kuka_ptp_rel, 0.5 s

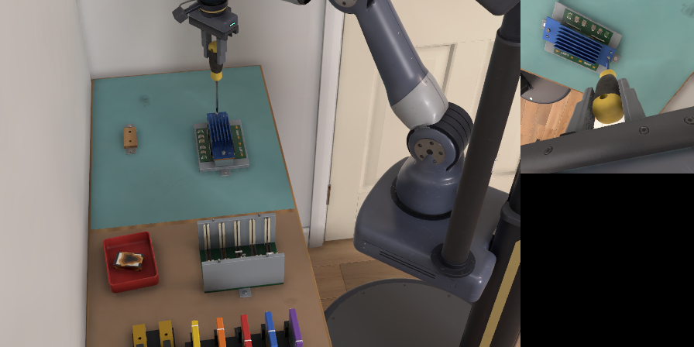R joints -2 42 53 0 84 99, 616 18 223, 1 1 -100, 99 -13 1, 31. Torso joints 482. Base. Camera -256 1214 1245, 38 -61 -69, -85 -53 0

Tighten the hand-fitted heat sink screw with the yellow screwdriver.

PTP_REL {A1 0.23, A2 -0.22, A3 0.32, A4 -0.02, A5 0.03, A6 -63.32}
GRIP(0.0)
